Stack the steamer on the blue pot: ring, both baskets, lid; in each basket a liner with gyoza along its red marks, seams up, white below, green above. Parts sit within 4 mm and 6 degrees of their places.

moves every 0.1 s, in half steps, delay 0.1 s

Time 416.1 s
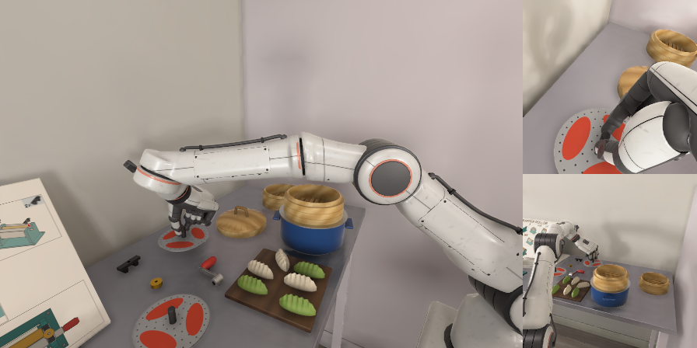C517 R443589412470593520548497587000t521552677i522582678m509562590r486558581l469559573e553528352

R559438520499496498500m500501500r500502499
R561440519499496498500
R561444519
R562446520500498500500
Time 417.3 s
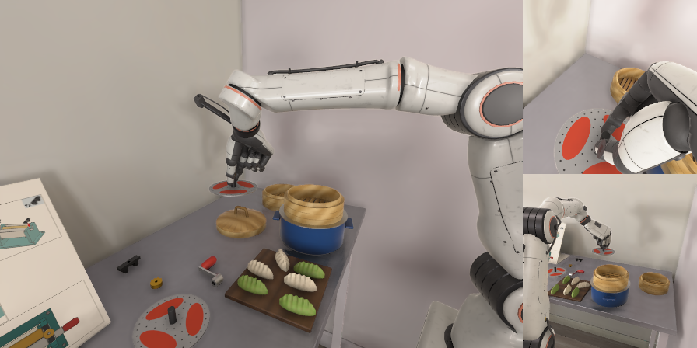C517 R481554424468593517540497591000t521552677i522582678m509564589r486561579l469559572e592501351

R532472511
R518484506501500497500
R508494502
hold
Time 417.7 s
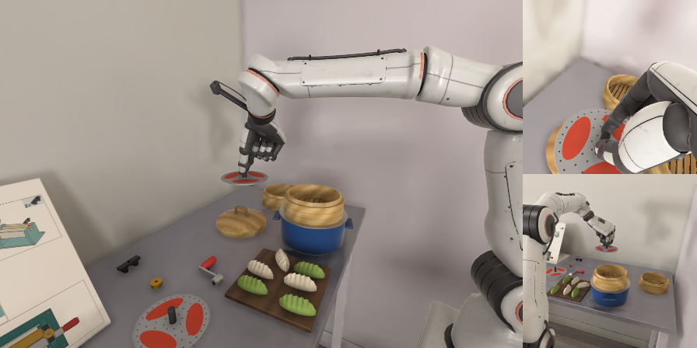C517 R488548426468593516539497592000t521552677i522582678m509564589r486561579l469559572e598499350

hold
hold
B499501500
B492506500
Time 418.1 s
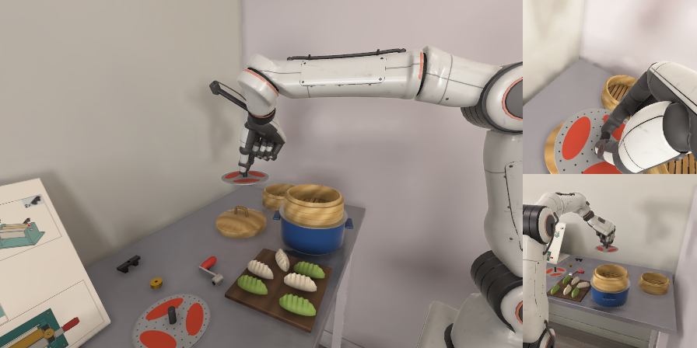C517 R488548426469594517539497592000t521552677i522582678m509564589r486561579l469559572e597499350

B480515500
R503496493501500502500 B469523501
B466526501
B471522501
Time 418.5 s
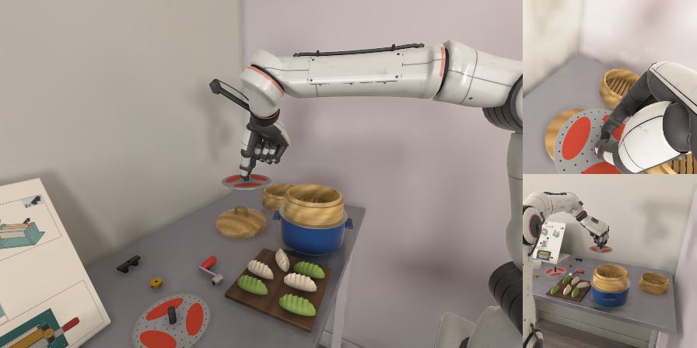C517 R490548414468593516538497592000t521552677i522582678m509564589r486561579l469559572e599499341

B483513500
hold
R503500508
hold
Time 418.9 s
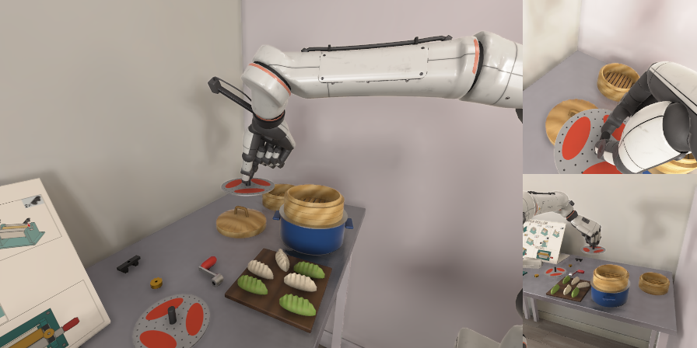C517 R491548406468593517539496592000t521552677i522582678m509564589r486561579l469559572e601499330

hold
hold
hold
hold
R511498503
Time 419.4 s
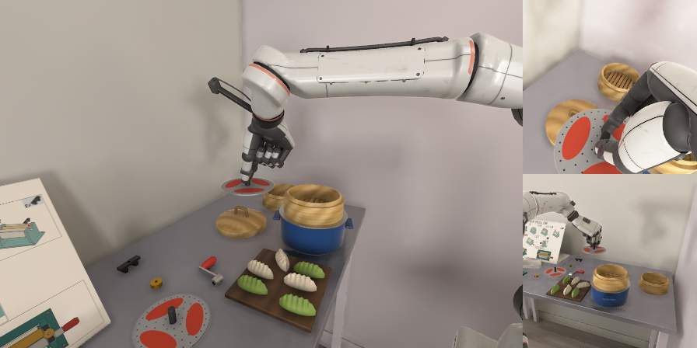C517 R491548407468593517538497592000t521552677i522582678m509564589r486561579l469559572e601499331

R523498507500498500500
R543496513
R561496519500496500500
R573496523500496500500
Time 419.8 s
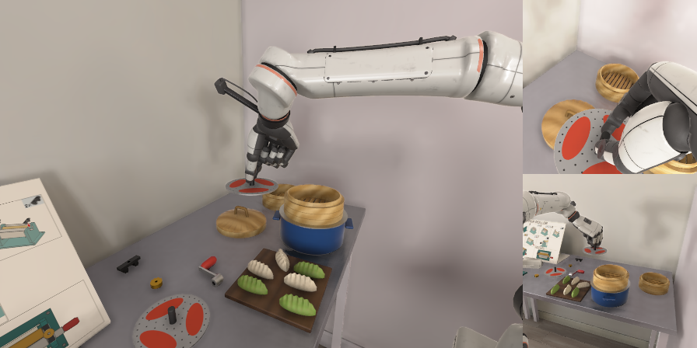C517 R495549408468593516538497593000t521552677i522582678m509564589r486561579l469559572e605498330

R577496525500496500500
R579496524500496500500
R580498526500496500500
R579500524500494500500
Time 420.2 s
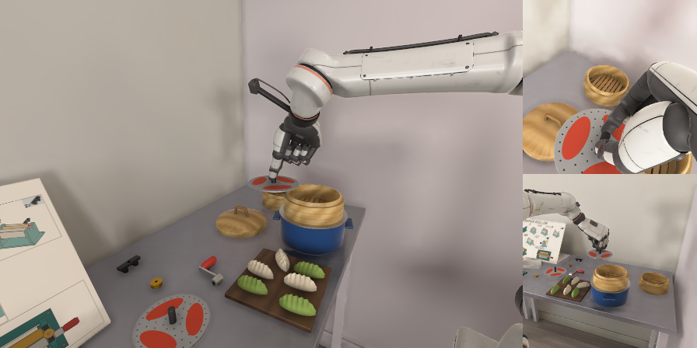C517 R511548413467593515534497594000t521552677i522582678m509564589r486561579l469559572e619496326

R580502526502494499500
R579506524502496499500
R575512522
R568518522501498497500
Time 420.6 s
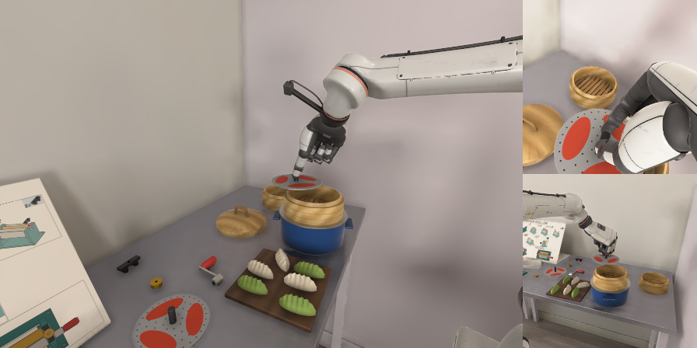C517 R528549418466593514530497595000t521552677i522582678m509564589r486561579l469559572e630496319

R557522519501496497500
R538524512
R518520506500498500500
R506510501
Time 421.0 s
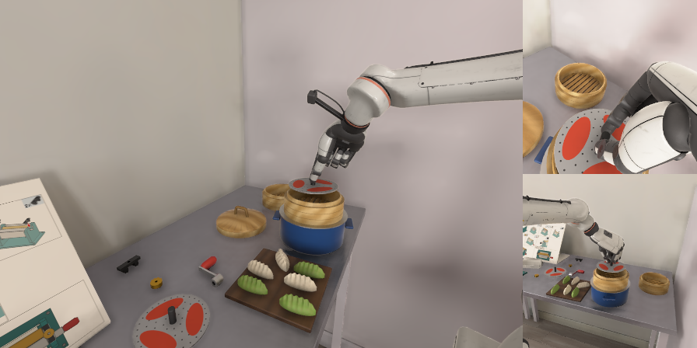C517 R540554422466593512527497596000t521552677i522582678m509564589r486561579l469559572e635497313

hold
hold
R500498500
hold
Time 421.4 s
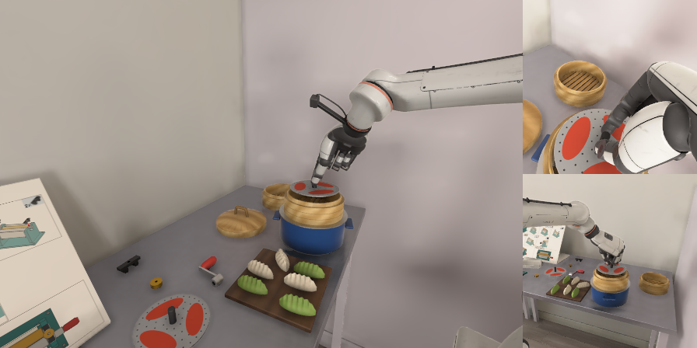C517 R541556422466593512527497596000t521552677i522582678m509564589r486561579l469559572e636498313

hold
R500500500
hold
R500500500
hold
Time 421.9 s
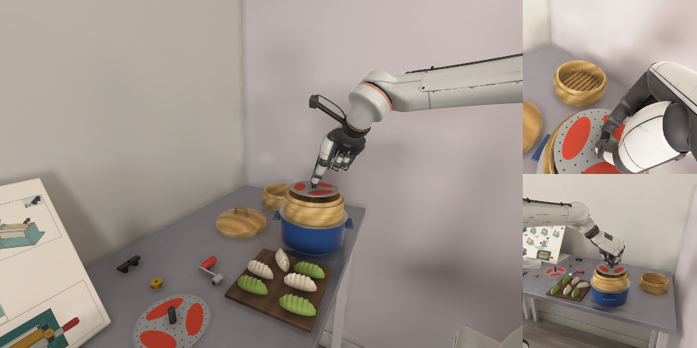C517 R540556422466593512527497596000t521552677i522582678m509564589r486561579l469559572e635497313

hold
R500504500
R502510499500502500500
R502520499
R502530499
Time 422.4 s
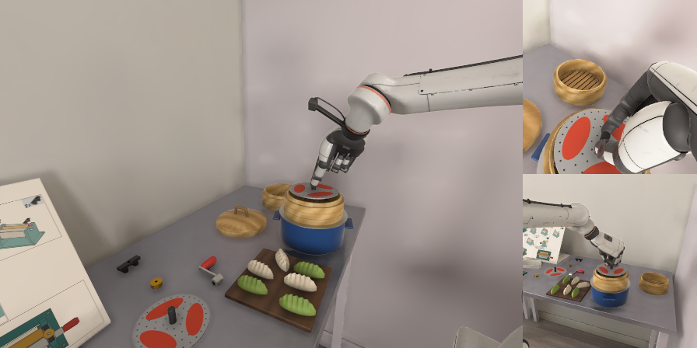C517 R540558422467593513528497596000t521552677i522582678m509564589r486561579l469559572e635497313

R503538501
R501538502
R503538501
R502534499t502510497
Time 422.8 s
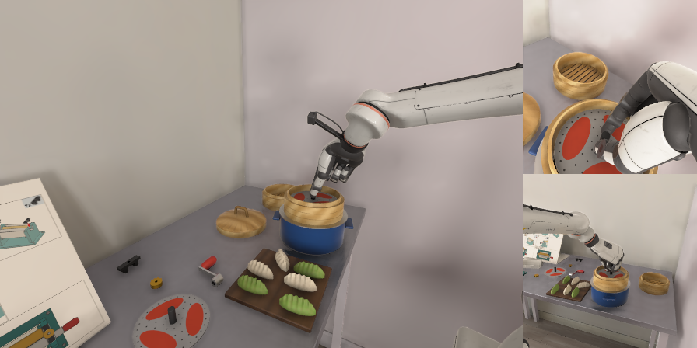C517 R540566422466593512527497596000t521552677i522582678m509564589r486561579l469559572e635497314

R502524499
R500514500
hold
R502500499
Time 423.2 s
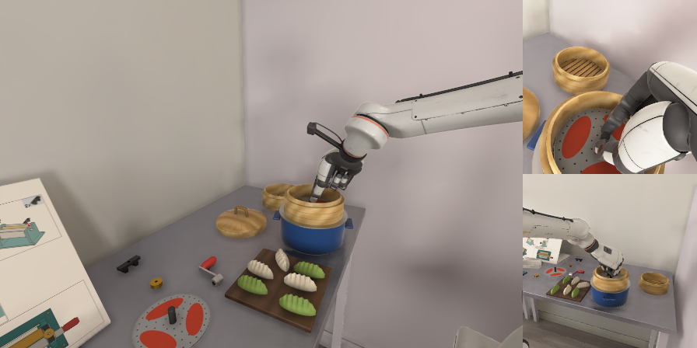C517 R540571422466593513528497596000t522552677i522582678m509564589r486561579l469559572e634497314

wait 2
Rt501507498i501492498
Rt500502499i500497499
Rt500499500i500501500
Rt500499500
Rt500499500i500502500
Rt500498500i499503500
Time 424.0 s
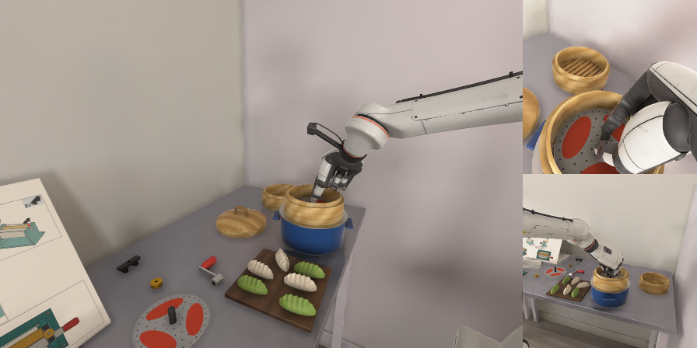C517 R540571422467593513528497596002t522550677i522583679m509564589r486561579l469559572e634497314

Rt500497500i499503500
hold
Ri500501500m500497505r500498506l501498505
Rm500499505r500498505l500498504
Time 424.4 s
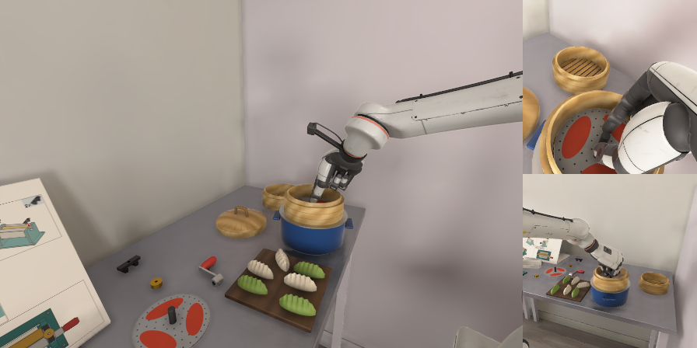C517 R540571422467593513528497596007t521547677i522586679m509564590r486561579l469559572e634497314

Rm499499510r500497510l501497508
Rm499500507r500499506l500499504
Ri500499500m500500504r500500505
Rm500500503r500500503l501500502
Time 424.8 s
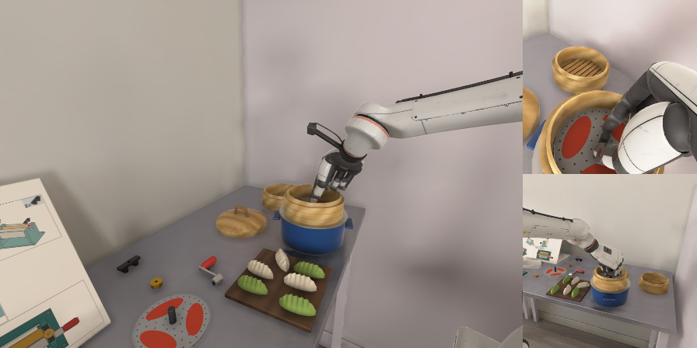C517 R540571422467593512528497596006t522547677i522587679m509562599r486558589l469556580e634497314

Rm500500503r500500503l501500502
Rl501500502
R500488500m500500503r500499502l500500503
R500474500500502500500m500500503
R498450497502504499500
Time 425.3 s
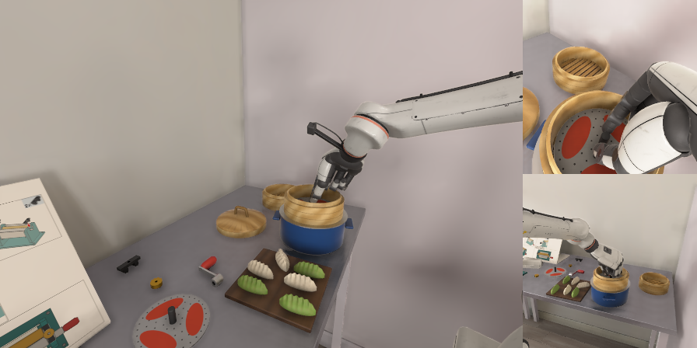C517 R540570422467593512528497596005t522547677i522586679m509562603r486558593l470556582e634497314

R493436488502506499500l501499501
R473440465501510497500
R452458438500514496500
R440484422500514496500
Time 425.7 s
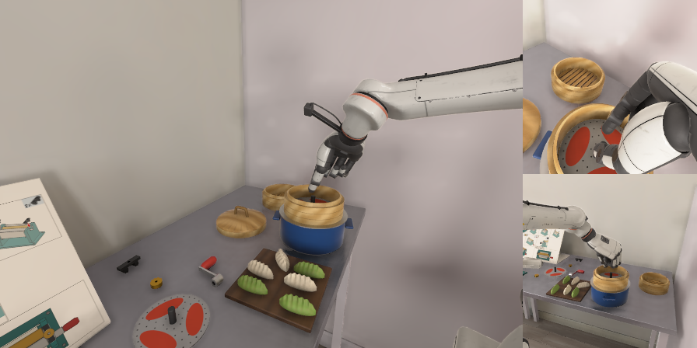C517 R538559419468593515533496594005t522547677i522586679m509562605r486557593l470555584e635497315

R436504420500514496500
R437518421500516496500
R435524418501516497500
R436530420501514497500
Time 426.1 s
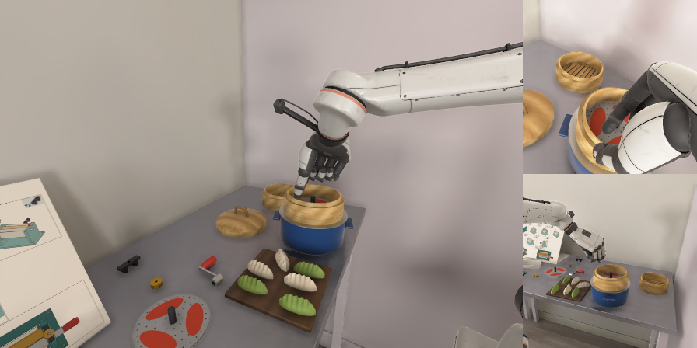C517 R525558403473594520544493590005t522547677i522586679m509562605r486557593l470555584e628496321

R439534420500514496500
R442540425500516496500
R444548429501516497500
R450562434502514499500
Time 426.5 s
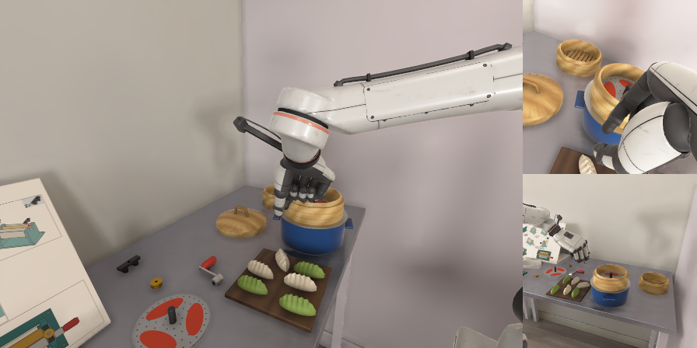C517 R512564386479594525554490583005t522547677i522586679m509562605r486557593l470555584e613497325

R455572443502514499500
R469576461502514499500
R483572476499512498500
R493554488499508498500
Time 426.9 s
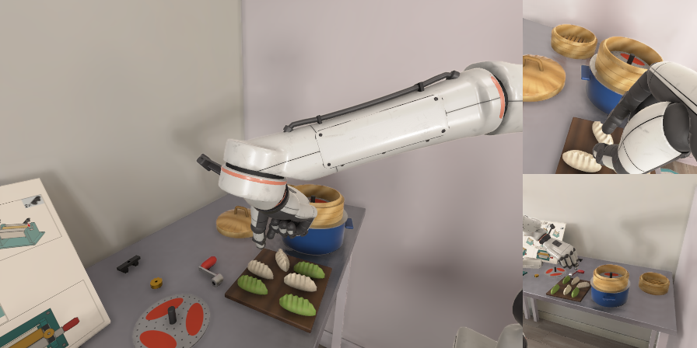C517 R502579374484594530563487576005t522547677i522586679m509562605r486557593l470555584e596501324

R500534496500504500500
R502516499
R503504501
hold
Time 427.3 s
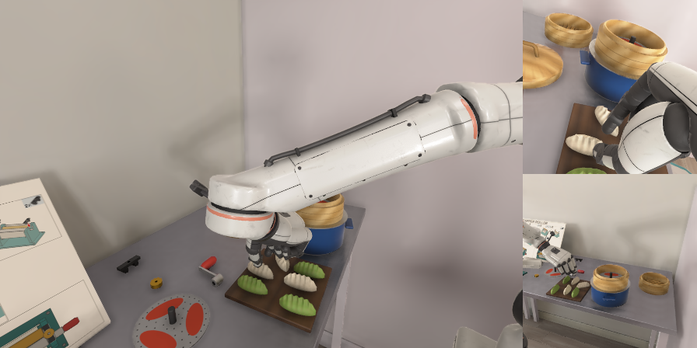C517 R501588373485594531566486573005t522547677i522586679m509562605r486557593l470555584e591502323

hold
hold
R500504507
R498510515
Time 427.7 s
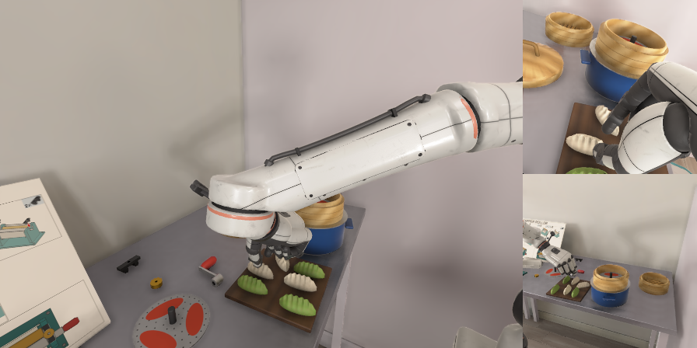C517 R501588373485594531566486574005t522547677i522586679m509562605r486557593l470555584e591502323

R495520526498500501500
R496528531498498501500
R499528522
R501522509
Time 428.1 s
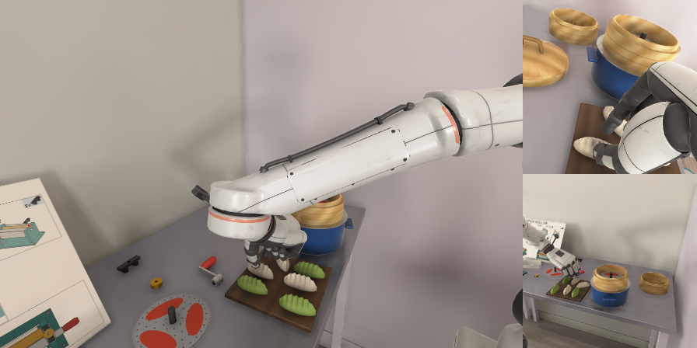C517 R499593378485594530566487574005t522547677i522586679m509562605r486557593l470555584e589503325

hold
R502502499
hold
hold
hold
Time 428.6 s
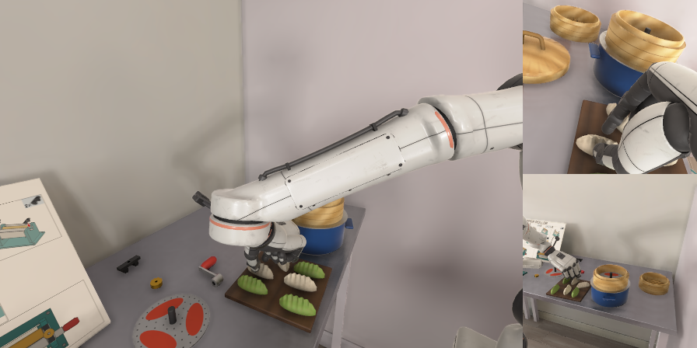C517 R499595378485594530566487574005t522547677i522586679m509562605r486557593l470555584e588504325

hold
R504496500
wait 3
Rt500503500i501495500
Rt500505500i501493500
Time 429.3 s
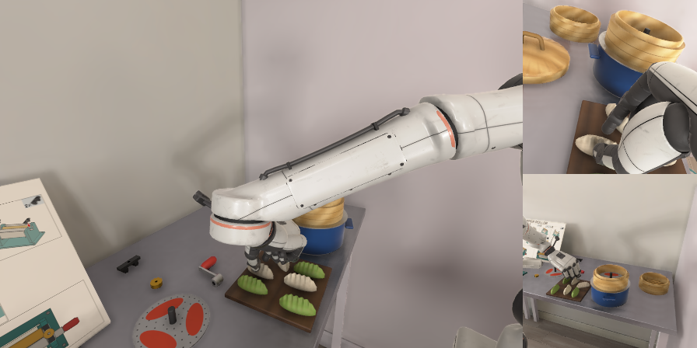C517 R500595378485594530566487574005t522547677i522586679m509562605r486557593l470555584e588504325

Rt500505500i501493500
Rt500505500i501493500
Rt500505500i501494500
Rt499505500i500495499
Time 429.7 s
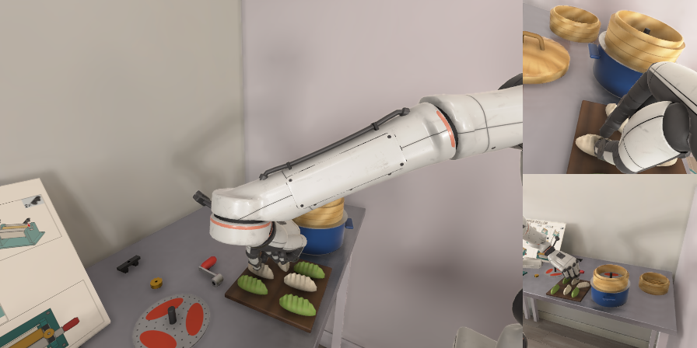C517 R500595378485594530566487574000t522553677i523578679m509562605r486557593l470555584e588504325

Rt500503499i500494498
Rt500504498m500500496r500501497l500501497
Rr500500496
Ri500499499m500500495r500500496l500500496
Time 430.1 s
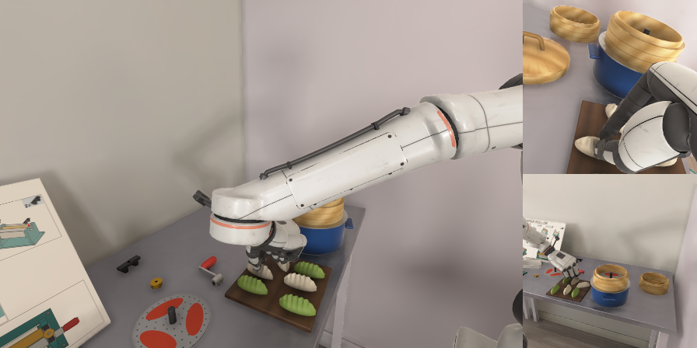C517 R500595378485594530566487574000t521551677i524573678m509562603r486557592l470556583e588504325

Rm500500496r499500496l500501497
hold
hold
R503488501m500500499r500501498l501500499
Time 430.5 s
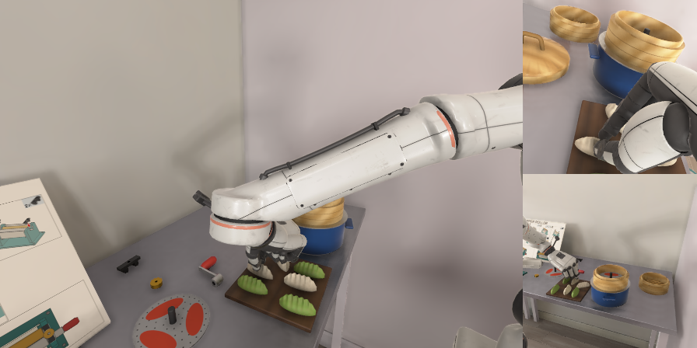C517 R500595378485594530566487574000t521551677i524572678m509562598r486557588l469557579e588504325

R504472502
R505446504500502500500
R507426507498504501500
R516412514498506501500
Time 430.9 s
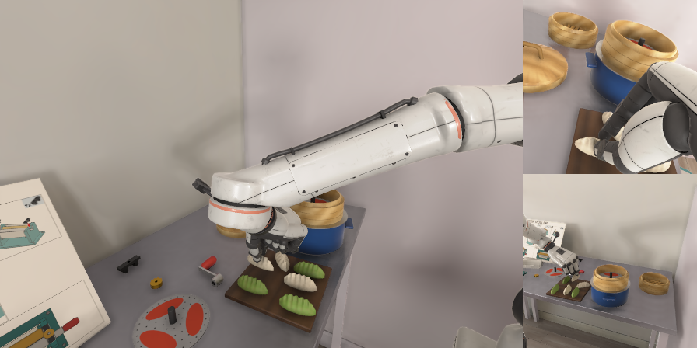C517 R500587379485594530566487574000t521551677i524572678m509562598r486558586l470557578e590503325

R525406525
R537412536500506500500
R546418547500506500500
R554430556500506500500
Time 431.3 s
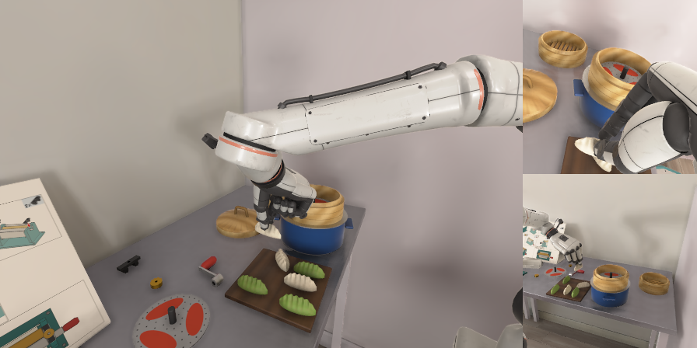C517 R506568385486594529569488571000t521551677i524572678m509562597r486558586l470557578e597500326

R557442561501506502500
R563452567501506502500
R568460571500506500500
R568466571500506500500
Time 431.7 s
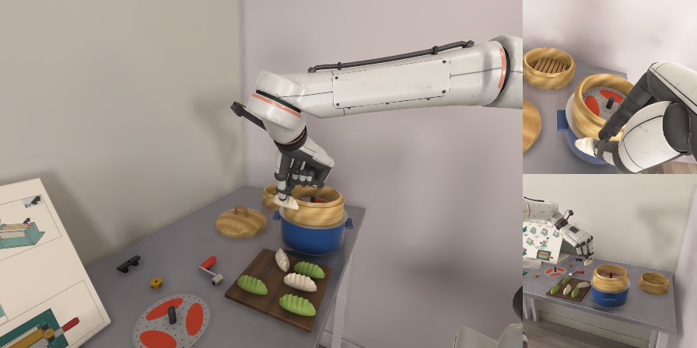C517 R518556398485595529572490569000t521551677i524572678m509562597r486558586l470557578e606498327

R568468571500506500500
R569468573502506499500
R569472573503506501500
R571480573501508502500
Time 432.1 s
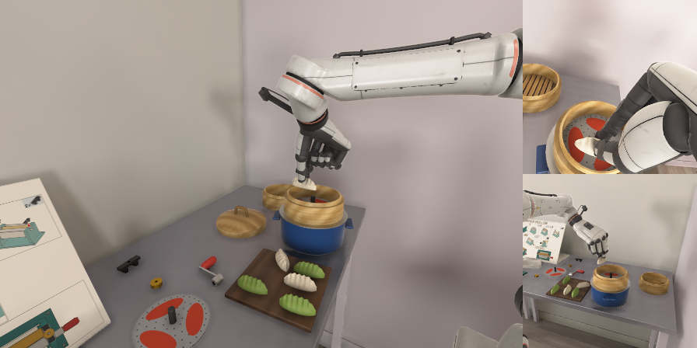C517 R533549414486595529574491566000t521551677i524572678m509562597r486558586l470557578e614497327

R570492572500508500500
R557514561502506499500
R544534548502504499500
R527538528502504499500
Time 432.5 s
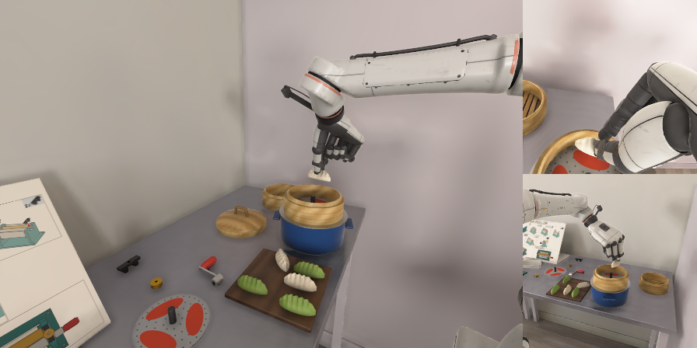C517 R546550428487595529577492563000t521551677i524572678m509562597r486558586l470557578e618496327

R511530510
R503516501
R502506499
hold
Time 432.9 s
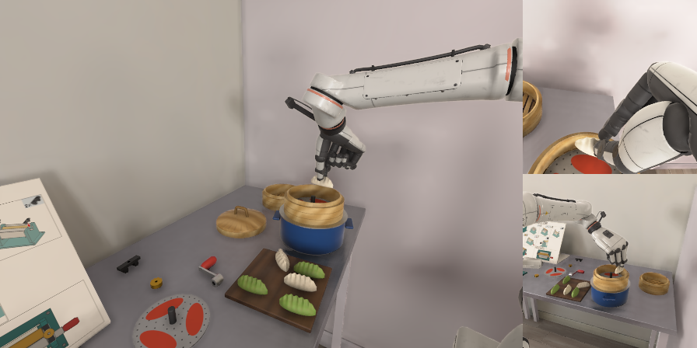C517 R549555430487595529578491562000t521551677i524572678m509562597r486558586l470557578e618496327

hold
hold
hold
R500500500
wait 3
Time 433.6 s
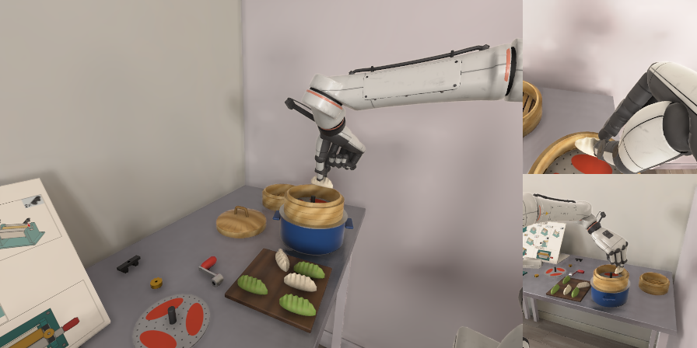C517 R549555430488595530578491562000t521551677i524572678m509562597r486558586l470557578e618496327

R502504499
R501510497
R501520494502500499500
R501528494503500498500
R501534494503500498500
